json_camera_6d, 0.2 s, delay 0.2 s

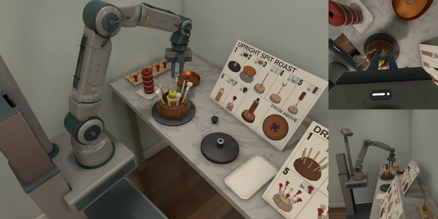R 57 -160 1120, -5 80 60, 98 -9 20, 24. Base. Camera 786, -7 -74 -67
{"arm": {"position": [0.057, -0.160, 1.120], "rotation": [-0.212, -0.594, 0.776, 0.976, -0.087, 0.200], "gripper": 0.024}, "base": [0.000, 0.000, 0.000]}

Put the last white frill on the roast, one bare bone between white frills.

{"arm": {"position": [0.057, -0.156, 1.123], "rotation": [-0.212, -0.595, 0.776, 0.976, -0.087, 0.200], "gripper": 0.020}, "base": [0.000, 0.000, 0.001]}
